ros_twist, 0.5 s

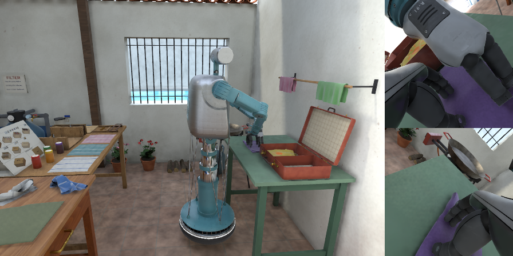R 366 129 26, 0 0 -100, -1 100 0, 44, tips 15 17 124, 21 76 125, 4 76 125. L 445 130 25, 0 0 -100, 0 100 0, 44, tips 15 -17 124, 21 -76 126, 4 -77 125. Base. Camera -260 -1624 682, 8 96 -27, 100 -8 0

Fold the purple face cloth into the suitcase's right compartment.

right_twist: {linear: {x: 0.001, y: 0.000, z: -0.009}, angular: {x: 0.00, y: 0.00, z: 0.00}}
right_gripper: {position: 0.044}
right_thumb: {thumb_x: 0.000, thumb_y: 0.000, thumb_z: 0.000}
right_index: {index_x: 0.000, index_y: 0.000, index_z: 0.000}
right_middle: {middle_x: 0.000, middle_y: 0.000, middle_z: 0.000}
left_twist: {linear: {x: 0.000, y: 0.000, z: -0.007}, angular: {x: 0.00, y: 0.00, z: 0.00}}
left_gripper: {position: 0.044}
left_thumb: {thumb_x: 0.000, thumb_y: 0.000, thumb_z: 0.000}
left_index: {index_x: 0.000, index_y: 0.000, index_z: 0.000}
left_middle: {middle_x: 0.000, middle_y: 0.000, middle_z: 0.000}
cmd_vel: {linear: {x: 0.000, y: 0.000}, angular: {z: 0.000}}
